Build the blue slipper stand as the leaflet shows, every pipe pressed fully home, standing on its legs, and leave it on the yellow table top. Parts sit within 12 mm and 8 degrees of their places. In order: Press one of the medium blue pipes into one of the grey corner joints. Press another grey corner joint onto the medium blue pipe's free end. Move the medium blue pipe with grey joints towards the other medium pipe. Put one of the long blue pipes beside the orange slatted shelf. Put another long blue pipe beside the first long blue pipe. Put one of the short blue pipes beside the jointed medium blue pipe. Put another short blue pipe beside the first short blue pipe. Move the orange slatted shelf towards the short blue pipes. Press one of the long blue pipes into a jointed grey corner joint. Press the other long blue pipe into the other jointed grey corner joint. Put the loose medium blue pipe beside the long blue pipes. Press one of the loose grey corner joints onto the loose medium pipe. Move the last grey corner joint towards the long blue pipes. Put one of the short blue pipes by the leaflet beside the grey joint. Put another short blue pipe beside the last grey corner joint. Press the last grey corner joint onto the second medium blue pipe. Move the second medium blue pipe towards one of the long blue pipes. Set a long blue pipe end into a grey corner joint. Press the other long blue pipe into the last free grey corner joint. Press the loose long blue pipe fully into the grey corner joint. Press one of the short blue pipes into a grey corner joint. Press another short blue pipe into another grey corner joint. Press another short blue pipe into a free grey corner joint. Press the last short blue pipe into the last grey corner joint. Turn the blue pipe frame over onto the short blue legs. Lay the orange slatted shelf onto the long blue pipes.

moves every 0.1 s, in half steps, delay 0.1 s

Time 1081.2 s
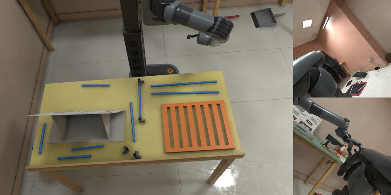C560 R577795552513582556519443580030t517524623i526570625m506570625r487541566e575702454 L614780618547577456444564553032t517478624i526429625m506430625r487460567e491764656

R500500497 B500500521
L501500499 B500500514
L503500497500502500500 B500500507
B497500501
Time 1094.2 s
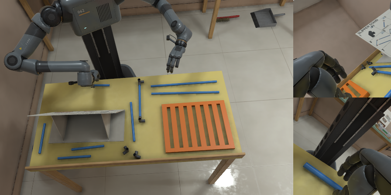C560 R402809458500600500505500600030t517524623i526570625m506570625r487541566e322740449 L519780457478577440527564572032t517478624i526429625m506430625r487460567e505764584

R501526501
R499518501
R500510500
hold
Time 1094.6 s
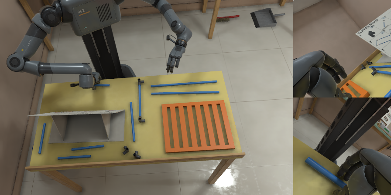C560 R403814458500600500505500600030t517524623i526570624m506570625r487541566e323742449 L519780457478577440527564572032t517478624i526429625m506430625r487460567e505764584

hold
Rt500505500i500496500m500495500
hold
Rm500495500
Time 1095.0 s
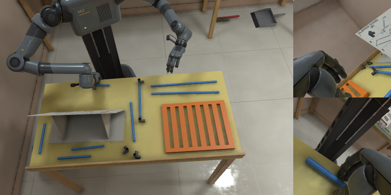C560 R403814458500600499505501600026t517525624i525568625m506566625r487541566e323742449 L519780457478577440527564572032t517478624i526429625m506430625r487460567e505764584

Rt500505500i500495500m500495500
Ri500496500m500495500
R499506501t500505500i500495500m500495500
Rt500506500i500495500m500495500
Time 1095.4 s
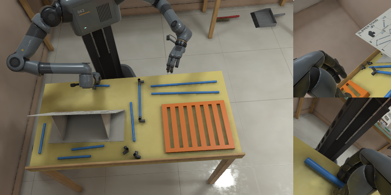C560 R403814458500600499505501600019t517527624i525563625m506561625r487541566e323741449 L519780457478577440527564572032t517478624i526429625m506430625r487460567e505764584

Rt500507500i500495500m500495500
Rt500508499i500495500m500495500
Rt500509499i500495500m500495500
Rt500510499i500495500m500497500
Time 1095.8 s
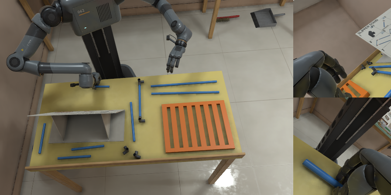C560 R403814458500600498505502600012t517528625i524557625m506555625r487541566e323741449 L519780457478577440527564572032t517478624i526429625m506430625r487460567e505764584

Rt500505499i499494500m500500499
Rt500510497i500498499m500497498
Rt501517495i500495498m500493497r500500498
Rt502524492i499493496m500490496r500500497
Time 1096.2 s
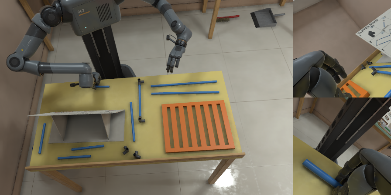C560 R403814458500600499505501600009t517530624i524555625m506555625r487541566e323741449 L519780457478577440527564572032t517478624i526429625m506430625r487460567e505764584

Rt503525492i499491496m500490495
Rm500490495r500500497
Rr500500497
hold
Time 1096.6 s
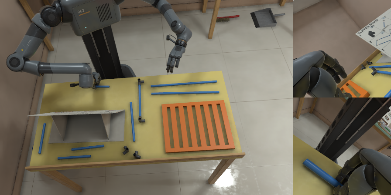C560 R403814458500600499505501600007t517531624i524554624m506554625r487541562e323741449 L519780457478577440527564572032t517478624i526429625m506430625r487460567e505764584

Rr500500497
hold
R500502503
R500496503r500501498
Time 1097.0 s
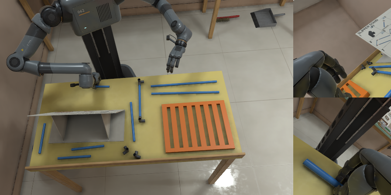C560 R403814458500600499505501600007t517531624i524555624m506554625r487541559e323741449 L519780457478577440527564572032t517478624i526429625m506430625r487460567e505764584

R500480503
R500462500
R504454498503504500500i499489496m500489495r500501498e494474492
R508454497507510498500
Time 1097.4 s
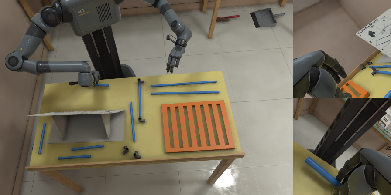C560 R403807458500600500506500600007t517532624i524556625m506554625r487542557e322738448 L519780457478577440527564572032t517478624i526429625m506430625r487460567e505764584

R517462493510516495500
R525476490514522494500
R532486488517526493500
R535490488517530493500
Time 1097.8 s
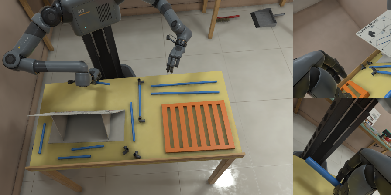C560 R408801457505599509521490597007t517532624i524556625m506554625r486542556e321737448 L519780457478577440527564572032t517478624i526429625m506430625r487460567e505764584

R535490488517532493500
R533492487518530492500
R535492488516530491500
R535492488518530492500
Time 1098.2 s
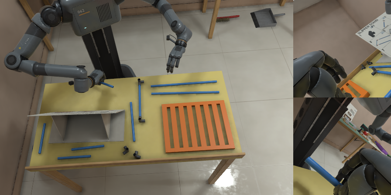C560 R416799455514597519542477588007t517532624i524556625m506554625r486542556e322740449 L519780457478577440527564572032t517478624i526429625m506430625r487460567e505764584

R533490490518530492500
R532492488518530492500
R533492490514530494500
R533494490511530497500e495504506
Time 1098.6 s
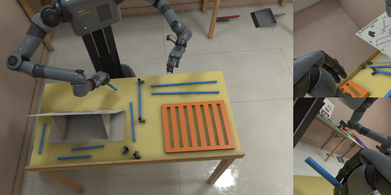C560 R424797452524593527559464573007t517532624i524556625m506554625r486542556e321743451 L519780457478577440527564572032t517478624i526429625m506430625r487460567e505764584

R535498491508532500500e499500501
R536504492503532505500
R538508494496530510500
R538512494492530515500
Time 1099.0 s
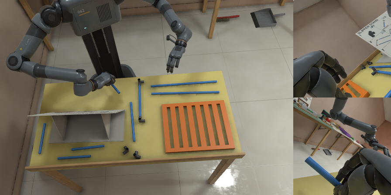C560 R432798450526594523575465556007t517532624i524556625m506554625r486542556e322742450 L519780457478577440527564572032t517478624i526429625m506430625r487460567e505764584

R538512494492530517500
R538510494492530517500
R538510494492530515500
R538512494492530515500
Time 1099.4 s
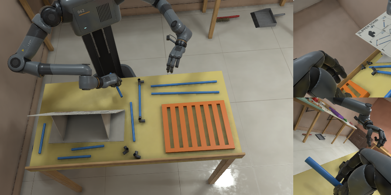C560 R440801448518597513589478539007t517532624i524556625m506554625r486542556e326742447 L519780457478577440527564572032t517478624i526429625m506430625r487460567e505764584

R538512494491532516500
R539512492491532516500
R538514494491530516500
R535516494492528517500
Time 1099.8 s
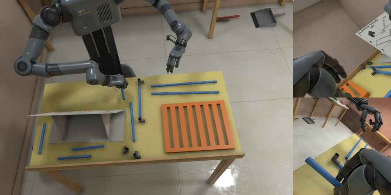C560 R448804447508600505598491518007t517532624i524556625m506554625r486542556e333749446 L519780457478577440527564572032t517478624i526429625m506430625r487460567e505764584

R531520493494524513500
R522526496495518509500
R513532498495512506500
R507534498
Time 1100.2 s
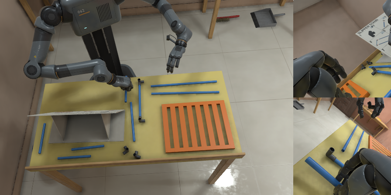C560 R453809445501600500600499504007t517532624i524556625m506554625r486542556e340756448 L519780457478577440527564572032t517478624i526429625m506430625r487460567e505764584

R503530500
R500520500500500500500
R500512500
hold
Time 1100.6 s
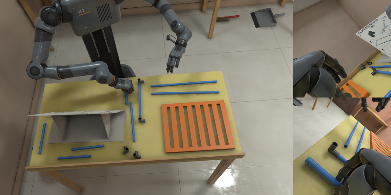C560 R453814445500600500600500504007t517532624i524556625m506554625r486542556e341758449 L519780457478577440527564572032t517478624i526429625m506430625r487460567e505764584

Rt502522493m500489494
hold
hold
hold
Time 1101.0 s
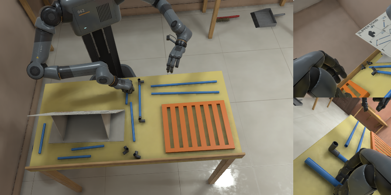C560 R453814445500600500600500504007t517532624i524555625m506554625r486542556e341758449 L519780457478577440527564572032t517478624i526429625m506430625r487460567e505764584

Rt501517495i499492497m500492496
Rt500506499i500497499m500497499
Rt500499500i500501500m500501500
Rt500499500i500502500m500501500
Rt500499500i500502500m500502500
Rt500498500i500502500m500502500
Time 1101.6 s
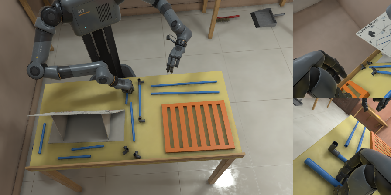C560 R453814445500600500600500504011t517529625i524557625m506556625r486542556e341758449 L519780457478577440527564572032t517478624i526429625m506430625r487460567e505764584

Rt500495499i501506499m500507499r500499502
Rt500490499i501511500m500513500r500499505
Rt500490499i501512500m500513500r500499505
Rt500496499m500508500r500499505
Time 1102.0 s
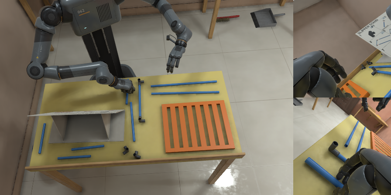C560 R453814445500600500600500504026t517523624i525565625m506565625r487541559e341758449 L519780457478577440527564572032t517478624i526429625m506430625r487460567e505764584

Rt500501500i500503500r500499505
Rt500503500r500499505
R499498501
R499492501
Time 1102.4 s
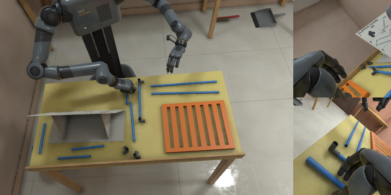C560 R453814445500600500600500504032t517522624i526571625m506571625r487540566e340758449 L519780457478577440527564572032t517478624i526429625m506430625r487460567e505764584

R500482500
R499468499
R494456497t500501500i500499500
R477452493m500499500
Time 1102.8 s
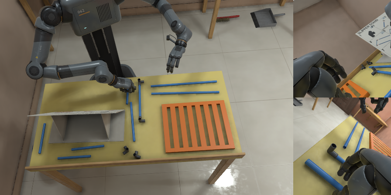C560 R453809445500600500600500504031t517523624i526570625m506571625r487540566e339755448 L519780457478577440527564572032t517478624i526429625m506430625r487460567e505764584

R455456487500498500500
R431466481
R412476475500498500500
R402484472500496500500
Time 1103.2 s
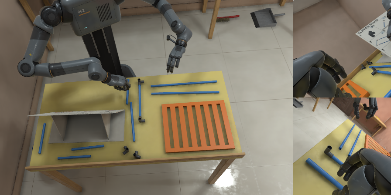C560 R442801442501600500600499505030t517523624i526570625m506570625r487540566e326745449 L519780457478577440527564572032t517478624i526429625m506430625r487460567e505764584

R399486469
R399488469501496501500
R401488470500496503500
R399488469500496503500
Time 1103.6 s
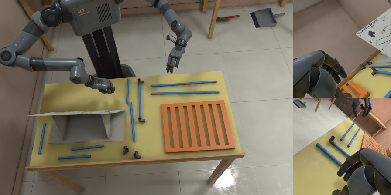C560 R420797435501600500600499508030t517523624i526570625m506570625r487540566e310726455 L519780457478577440527564572032t517478624i526429625m506430625r487460567e505764584

R399486469
R396486469501496501500
R398488468
R398488468500496500500
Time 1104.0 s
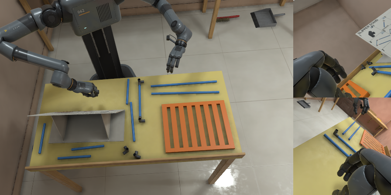C560 R398794429500600500599500510030t517523624i526570625m506570625r487540566e304704463 L519780457478577440527564572032t517478624i526429625m506430625r487460567e505764584

R398488468
R398486468501496501500
R398486468
R398486468501496501500
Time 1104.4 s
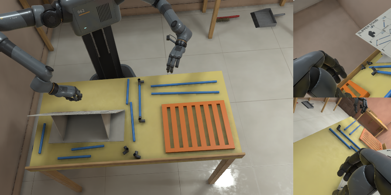C560 R376791422501600499599499513030t517524624i526570625m506570625r487540566e305690469 L519780457478577440527564572032t517478624i526429625m506430625r487460567e505764584

R396488469
R398488470501496501500
R396488469
R395488468501496501500
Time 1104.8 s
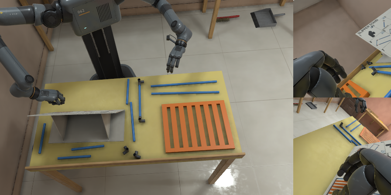C560 R354788415500600500599500515030t517524624i526570625m506570625r487540566e306685471 L519780457478577440527564572032t517478624i526429625m506430625r487460567e505764584

R396488469
R398488470500498500500
R399488469500496500500
R403488467
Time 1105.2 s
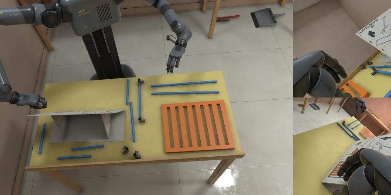C560 R331785409501600500599499517030t517524624i526570625m506570625r487540566e305687471 L519780457478577440527564572032t517478624i526429625m506430625r487460567e505764584

R410492465500498503500
R437502460500500503500
R467514449500504503500
R504528439500508500500
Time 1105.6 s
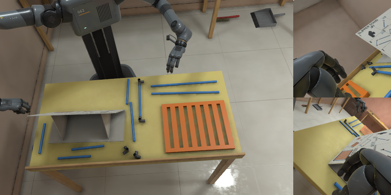C560 R315784400501600500598499518030t517523624i526570625m506570625r487540566e304697467 L519780457478577440527564572032t517478624i526429625m506430625r487460567e505764584

R534540429500510500500e512570457
R551548425499512501500
R558546423499512501500
R556544432499512501500
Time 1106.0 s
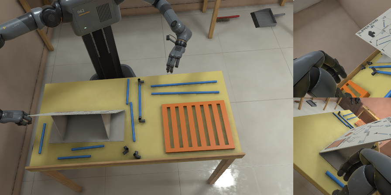C560 R321793386501600501599499510030t517524624i526570625m506570625r487540566e308712457 L519780457478577440527564572032t517478624i526429625m506430625r487460567e505764584

R549538439499510501500
R534526456497508500500
R521516473
R509506490499502501500
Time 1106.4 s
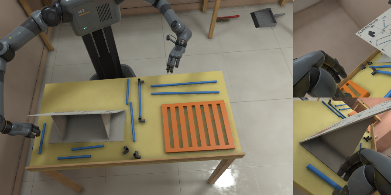C560 R330800374501600501600499504030t517524624i526570625m506570625r487540566e314721450 L519780457478577440527564572032t517478624i526429625m506430625r487460567e505764585

hold
hold
R501500499
R501500499
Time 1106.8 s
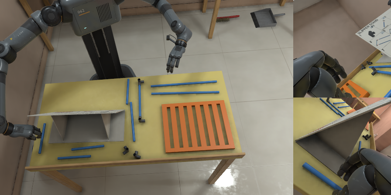C560 R331800374500600500600500504030t517524624i526570625m506570625r487540566e314721450 L519780457478577440527564572032t517478624i526429625m506430625r487460567e505764584

hold
R503504503
R509510502
R513520504
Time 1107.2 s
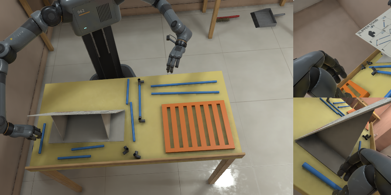C560 R331801374500600500600500504030t517524624i526570625m506570625r487540566e314722450 L519780457478577440527564572032t517478624i526429625m506430625r487460567e505764584

R514530505
R514534505
R513534504
R507530504
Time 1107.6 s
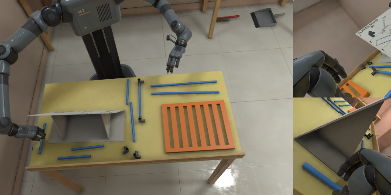C560 R334807374500600500600500504030t517524624i526570625m506570625r487540566e316725449 L519780457478577440527564572032t517478624i526429625m506430625r487460567e505764584

R503528503
R501526501
R500522500
R500514500
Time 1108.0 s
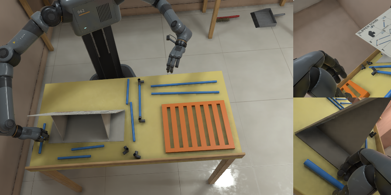C560 R335813375500600500600500504030t517524624i526570625m506570625r487540566e317728449 L519780457478577440527564572032t517478624i526429625m506430625r487460567e505764584

R501512501t499500500
hold
Rt500502500i500497500m500497500
Rt500504500i500495500m500495500
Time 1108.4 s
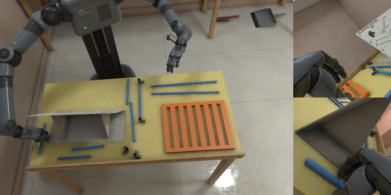C560 R335813375499600500600501504030t517523623i526569625m506569625r487540566e317728449 L519780457478577440527564572032t517478624i526429625m506430625r487460567e505764584

Rm500495500
Rt500505500i499494500m500495500
R500514500t500505500i499494500m500495500
R500514500500500497500t500506500i499494500m500495500
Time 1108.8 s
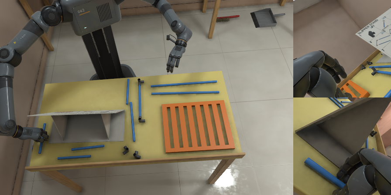C560 R335813375499600500600501504023t517524624i525565625m506562625r487540566e317728448 L519780457478576440527564572032t517478624i526429625m506430625r487460567e505764584

R500514500t500507500i499493500m500495500e504498498
Rt500508499i499493499m500495500
R503514500501500499500t500508500i499493500m500495500
Rt499508499i499493499m500495499
